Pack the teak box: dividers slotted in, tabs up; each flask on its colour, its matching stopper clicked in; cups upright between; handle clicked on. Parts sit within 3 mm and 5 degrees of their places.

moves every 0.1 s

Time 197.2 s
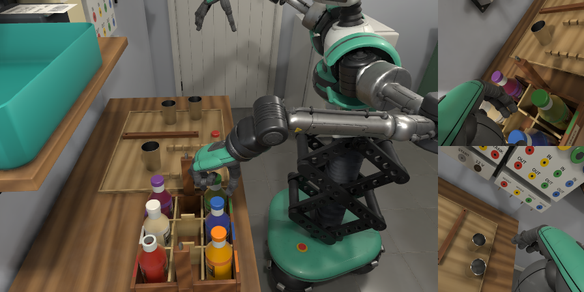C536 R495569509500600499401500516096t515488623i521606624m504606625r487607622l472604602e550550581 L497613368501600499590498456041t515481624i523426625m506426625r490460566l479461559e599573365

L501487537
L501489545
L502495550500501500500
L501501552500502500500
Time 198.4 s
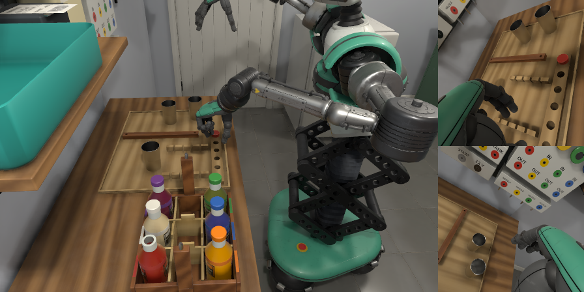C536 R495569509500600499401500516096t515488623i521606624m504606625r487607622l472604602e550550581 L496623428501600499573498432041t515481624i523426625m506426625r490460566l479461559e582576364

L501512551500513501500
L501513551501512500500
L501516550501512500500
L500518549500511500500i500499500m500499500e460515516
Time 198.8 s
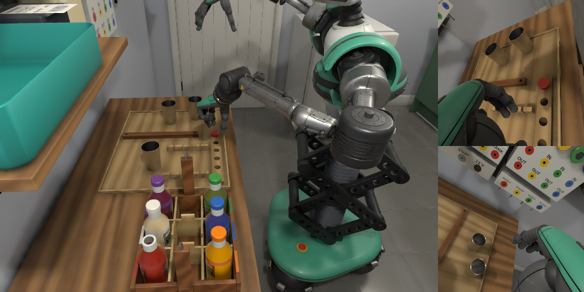C536 R495569509500600499401500516096t515488623i521606624m504606625r487607622l472604602e550550581 L496630453501600499557499418041t515481624i523426625m506426625r490460566l479461559e565583368

L499519548500510501500t500501500
L499519547500509501500
L500519543501507500500
L499517536
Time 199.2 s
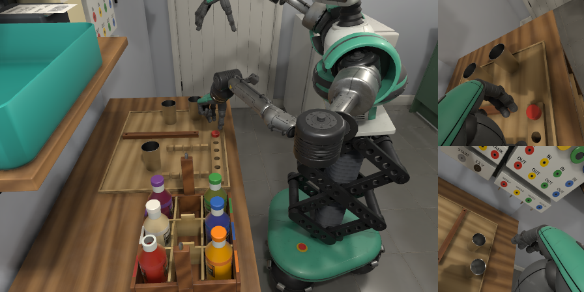C536 R495569509500600499401500516096t515488623i521606624m504606625r487607622l472604602e550550581 L495638472501600499547499412042t515482624i524425625m506425626r490460566l479461559e549590377

L500515528
L500512521
L500507512
L500503504
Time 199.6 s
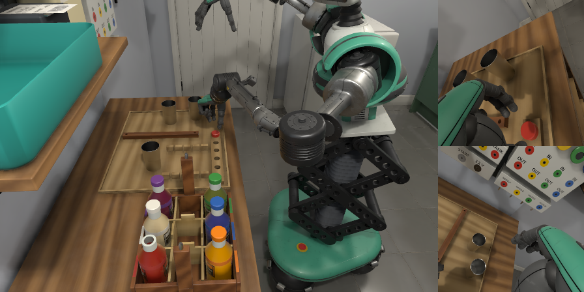C536 R495569509500600499401500516096t515488623i521606624m504606625r487607622l472604602e550550581 L494643480500600499547499412042t515482624i524425625m506425626r490460566l479461559e542594383

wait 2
L500499500
Lt500499500i500501500m500501500
L500504500
L500512500t500493499i500503499m500504499r500500499
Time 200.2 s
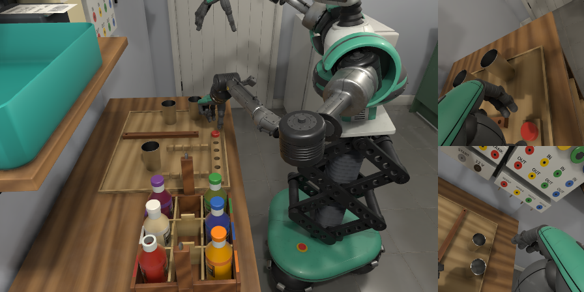C536 R495569509500600499401500516096t515488623i521606624m504606625r487607622l472604602e550550581 L494643480500600499547499412041t515482624i523425625m506425626r490460566l479461559e542594383

L500518500t500498500i500503500m500502500r500500501
L500520500t500496500m500503500r500500499
L500519500t500492499i500504500m500504499r500500498l500500498
L501515500t500497500m500505500r500500501l500500501
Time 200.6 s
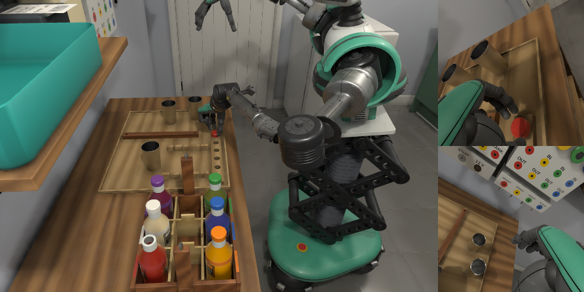C536 R495569509500600499401500516096t515488623i521606624m504606625r487607622l472604602e550550581 L494652480500600499547499412033t515476624i523429625m506429625r490460565l479461559e542597383

L501509500t500497500i500505500m500505500r500500501l500500501
L500503500t500499501i500504500m500504501
Li500504500m500505500
Lt500497500i500504500m500505500
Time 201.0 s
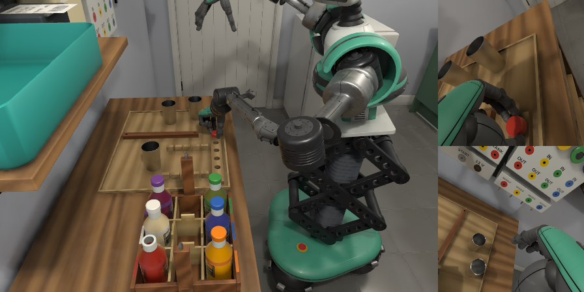C536 R495569509500600499401500516096t515488623i521606624m504606625r487607622l472604602e550550581 L494654480500600499547499412025t515474624i524434625m506434626r490460566l479461560e542598383

Lt500501500i500504500m500501500
Lt500493498i500502499m500503498r500500499l500500499
Lt501486496i499505498m500506497r500500497l500500497
Lt502479494i499508497m499510496l501500497
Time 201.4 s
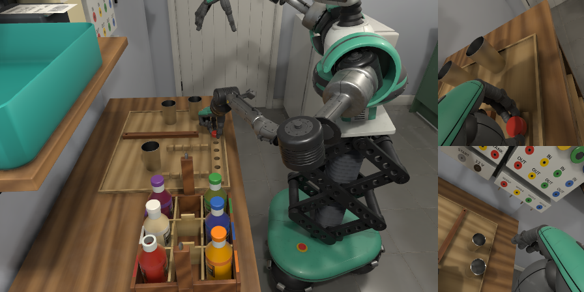C536 R495569509500600499401500516096t515488623i521606624m504606625r487607622l472604602e550550581 L494654480500600499547499412022t515473624i524435625m507436625r490460565l479461559e542598383

Lt502483495i499507498m499508497r500500497
L500493499r500500497l501499498
L500483498m500508497l501500498
L497476492500498500500i499508498r500500497l500500498
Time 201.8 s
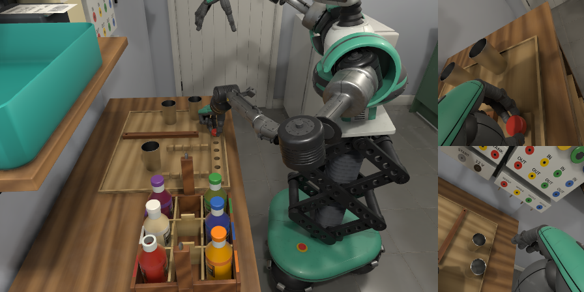C536 R495569509500600499401500516096t515488623i521606624m504606625r487607622l472604602e550550581 L494652480500600499547499412021t516471624i524435625m506436625r490460562l479460556e543596383

L493473482500495500500t501485496r500500497l500500498
L490472472500493500500
L486472463500492500500r500499497l500499498
L484474457500491500500
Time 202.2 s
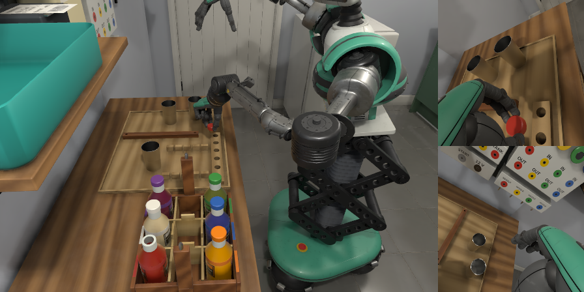C536 R495569509500600499401500516096t515488623i521606624m504606625r487607622l472604602e550550581 L490639468500600499555499417021t515471624i524435625m506436625r490460559l479460553e549591377

L483475455499489500500
L482477454499488499500r499499499l500499498
L481478454500488499500
L482479453500488500500
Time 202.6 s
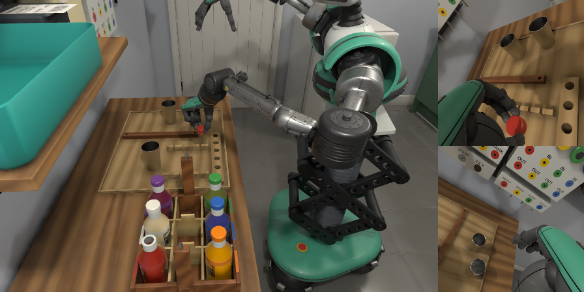C536 R495569509500600499401500516096t515488623i521606624m504606625r487607622l472604602e550550581 L483629448501600499569499428021t515471624i524435625m506436625r490459557l478459551e558585371

L482479453500487500500r500499499
L482478453500487500500
L483476453499486500500
L484475454499486500500
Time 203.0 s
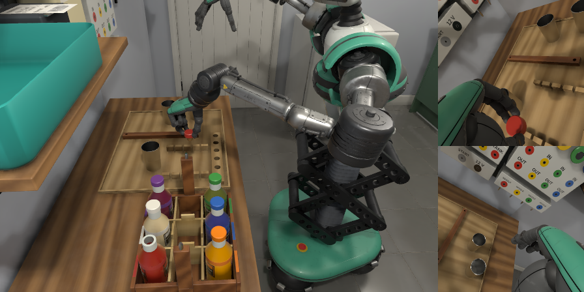C536 R495569509500600499401500516096t515488623i521606624m504606625r487607622l472604602e550550581 L476620428501600499582499443021t515471624i524435625m506436625r490458556l478458551e565582368

L484476454500486500500t501483495i498508498r500499500
L485477453500486500500
L486478452500486499500
L487481451500486499500t501482495i499509497m500509497
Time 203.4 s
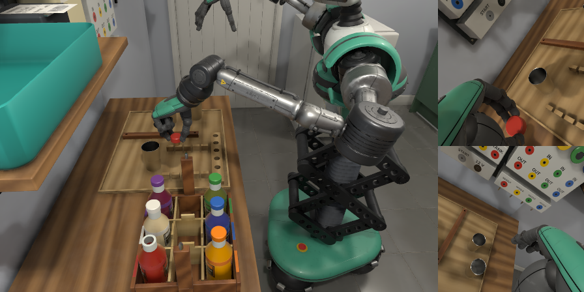C536 R495569509500600499401500516096t515488623i521606624m504606625r487607622l472604602e550550581 L470611410501600500591499459021t515471624i523435625m506436625r490457556l478458551e567580367

L488484450500486500500
L489488448499487500500
L491491447499487500500
L493497447499487500500
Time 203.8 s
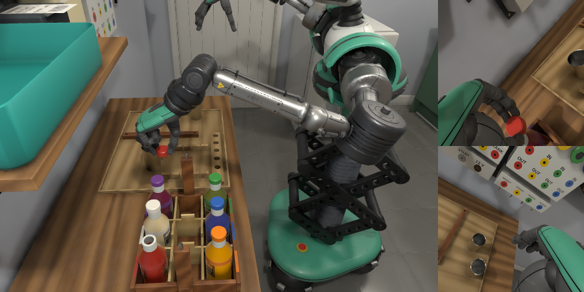C536 R495569509500600499401500516096t515488623i521606624m504606625r487607622l472604602e550550581 L466604385502600501598498480021t515471624i524436625m506436625r490457556l478458551e568580367

L495501446499488500500
L496505446500489501500
L498508446500489501500
L499511449499490500500
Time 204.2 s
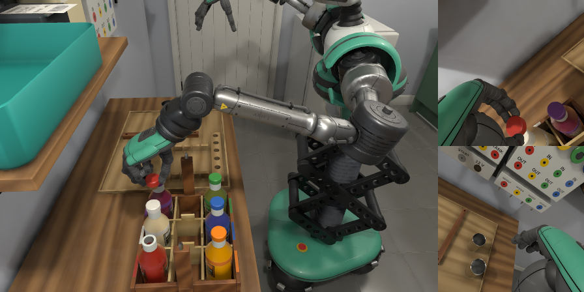C536 R495569509500600499401500516096t515488623i521606624m504606625r487607622l472604602e550550581 L464606361502600501600498498021t515471624i524436625m506436625r490457556l478458551e568580367

L499512453499491500500
L500512460499493500500
L501511468500495500500
L501510478t503482494
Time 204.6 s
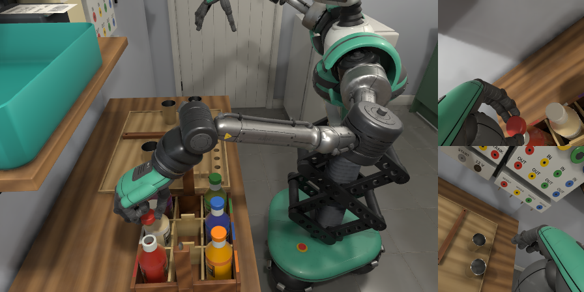C536 R495569509500600499401500516096t515488623i521606624m504606625r487607622l472604602e550550581 L465611345502600501600498508021t515471624i524436625m506436625r490457556l478458551e566580368

L500509487
L500507494
L500503499499500500500
hold
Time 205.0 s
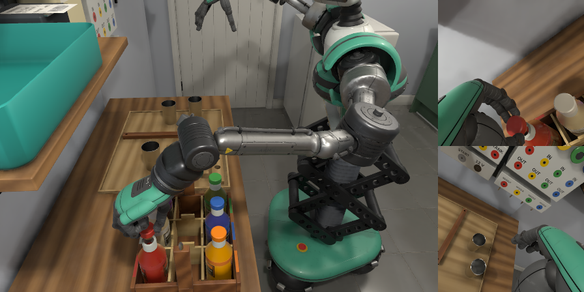C536 R495569509500600499401500516096t515488623i521606624m504606625r487607622l472604602e550550581 L465615340502600501600498509021t516471624i524435625m506436625r490457556l478458551e566581368

hold
hold
L501501499
L501503498
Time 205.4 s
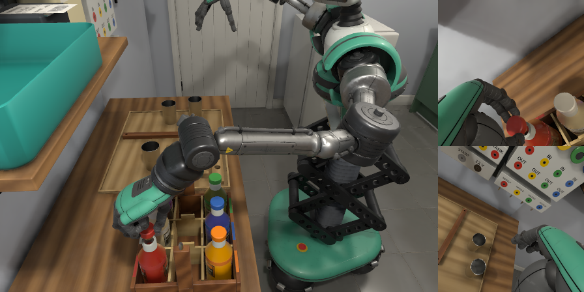C536 R495569509500600499401500516096t515488623i521606624m504606625r487607622l472604602e550550581 L465615340502600501600498509021t516471624i524435625m506436625r490457556l478458551e566581368

L500504499
L500504500
L500505500
L501506500
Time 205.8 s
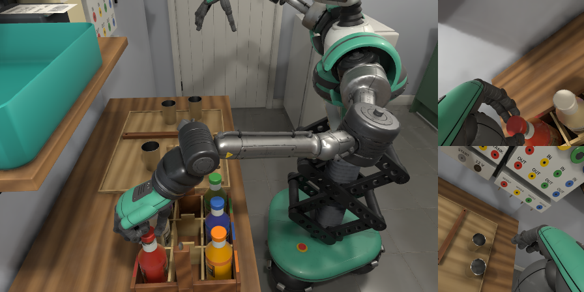C536 R495569509500600499401500516096t515488623i521606624m504606625r487607622l472604602e550550581 L465617340502600501600498509021t516471624i524435625m506436625r490457556l478458551e566581368

hold
hold
hold
L499502501t503470488i497516495m499515493l500500501
L499506501t506456476i496524490m499523488
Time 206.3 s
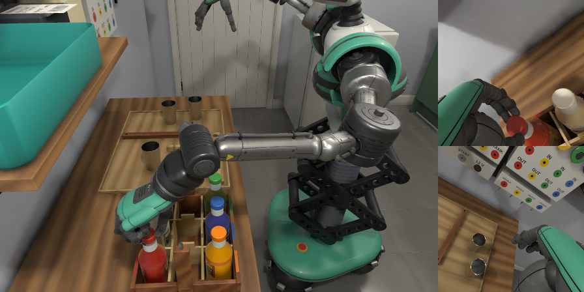C536 R495569509500600499401500516096t515488623i521606624m504606625r487607622l472604602e550550581 L465618340502600501600498509020t516471624i524435625m506436625r490457556l478458551e566581368

L500509501t506454475i496525490m499524487
L500510500t506457477m501523488
L500514500t504464483i498523491m506515492r500500499l500500499
L500518500t503461481i498525490m504518491
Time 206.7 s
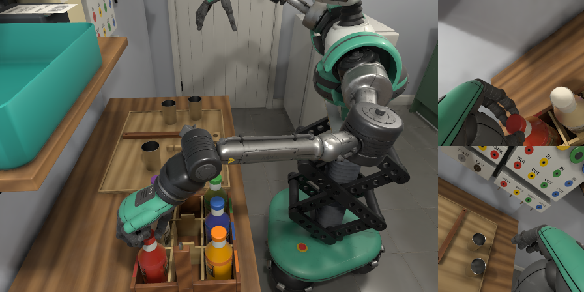C536 R496569510499600499401500516096t515488623i521606624m504606625r487607622l472604602e550550581 L465620340500600501600500509018t518469623i523434625m504439625r490457556l478458551e567581367

L499521500t504456476m501521488
L498523500t505454474i495526490m501522488
Lt506455474i495525490
L498520500
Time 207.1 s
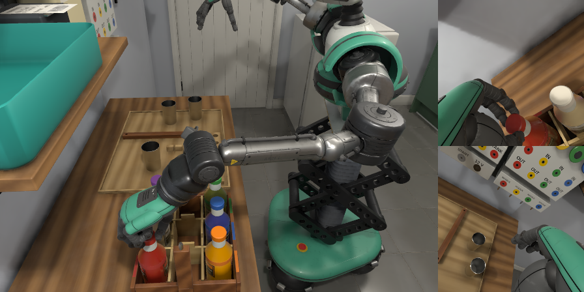C536 R496569510499600499401499516096t515488623i521606624m504606625r487607622l472604602e550550581 L465620340499600501600501509017t517469623i523434625m503440624r490457556l478458551e567581367

L498514501i497527489
L498507501
L498504501
L499502501t501465483i500523492m501517491
